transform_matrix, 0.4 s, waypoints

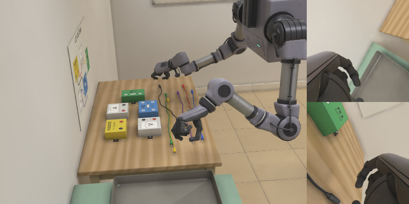R 400 -633 57, 3 -57 -82, 97 -20 17, 11, tips 16 28 109, 22 65 109, 5 43 75, -11 40 66, -27 37 60. L 461 359 207, 21 38 -90, -96 24 -12, 10, tips 16 -29 108, 22 -64 110, 5 -44 74, -11 -40 66, -27 -38 60. Base. Camera 704 1511 918, -11 -90 -42, -99 14 -6
right matrix: 0.260 0.965 0.026 0.400 0.800 -0.200 -0.565 -0.633 -0.540 0.168 -0.825 0.057; gripper: 0.011; thumb: 0.016 0.028 0.109; index: 0.022 0.065 0.109; middle: 0.005 0.043 0.075; ring: -0.011 0.040 0.066; little: -0.027 0.037 0.060
left matrix: -0.174 -0.963 0.206 0.461 -0.891 0.243 0.383 0.359 -0.419 -0.117 -0.901 0.207; gripper: 0.010; thumb: 0.016 -0.029 0.108; index: 0.022 -0.064 0.110; middle: 0.005 -0.044 0.074; ring: -0.011 -0.040 0.066; little: -0.027 -0.038 0.060
base: 0.000 0.000 0.000

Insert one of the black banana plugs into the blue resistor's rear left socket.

right matrix: 0.273 0.962 0.026 0.401 0.622 -0.156 -0.768 -0.640 -0.734 0.225 -0.640 0.014; index: 0.022 0.065 0.110; middle: 0.005 0.043 0.074; ring: -0.012 0.040 0.066; little: -0.027 0.037 0.059
left matrix: -0.174 -0.963 0.206 0.461 -0.891 0.243 0.383 0.360 -0.419 -0.117 -0.900 0.207; thumb: 0.016 -0.028 0.108; middle: 0.005 -0.044 0.075
